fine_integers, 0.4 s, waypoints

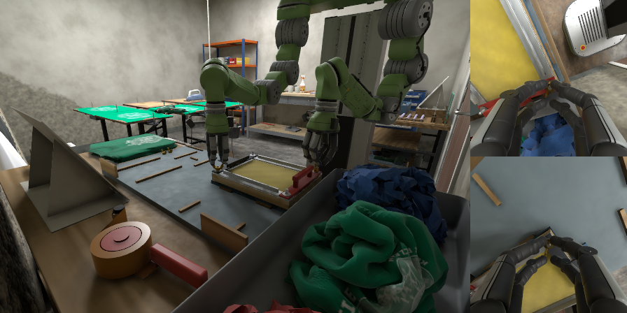R 590 -159 102, 0 -1 -100, -55 -84 1, 3, tips 18 -9 147, 18 10 147, -18 10 147, -18 -10 147. L 399 90 105, 10 0 -100, -89 44 -9, 3, tips 18 9 146, 18 -9 147, -18 -10 146, -18 9 147. Base. Camera 1073 334 356, -71 -62 -33, -65 76 -1
58992,-15908,10190,30048,-8962,-33,312,1841,-938,14666,1842,974,14656,-1842,986,14680,-1842,-1021,14673,39860,9019,10451,-16202,25968,-851,284,1811,944,14648,1842,-940,14652,-1842,-980,14647,-1842,922,14686,0,0,0

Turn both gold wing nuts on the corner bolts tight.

59015,-15926,9537,31366,738,45,336,1841,-976,14735,1842,1002,14665,-1842,927,14619,-1842,-1066,14721,39908,9054,9657,-23468,19907,-1304,322,1814,947,14644,1842,-951,14619,-1842,-991,14644,-1842,1001,14656,0,0,2
